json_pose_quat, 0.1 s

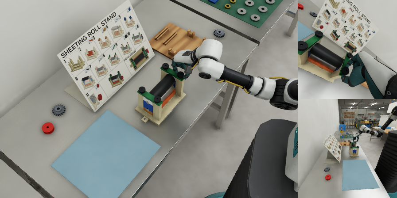R 449 -378 149, 0 0 -100, 92 -39 0, 15, tips 16 25 124, 16 67 125, 7 44 63, -10 42 56, -22 42 51. Base. Camera 299 501 1233, 18 -54 -82, -95 -31 0
{"arm": {"position": [0.449, -0.378, 0.149], "rotation": [0.000, 0.834, 0.551, -0.003], "gripper": 0.015, "thumb": [0.016, 0.025, 0.124], "index": [0.016, 0.067, 0.125], "middle": [0.007, 0.044, 0.063], "ring": [-0.010, 0.042, 0.056], "little": [-0.022, 0.042, 0.051]}, "base": [0.000, 0.000, 0.000]}

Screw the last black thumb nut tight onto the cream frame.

{"arm": {"position": [0.449, -0.377, 0.150], "rotation": [-0.001, 0.673, 0.739, 0.003], "thumb": [0.015, 0.025, 0.124], "index": [0.016, 0.066, 0.125], "middle": [0.007, 0.045, 0.063], "little": [-0.021, 0.042, 0.051]}}
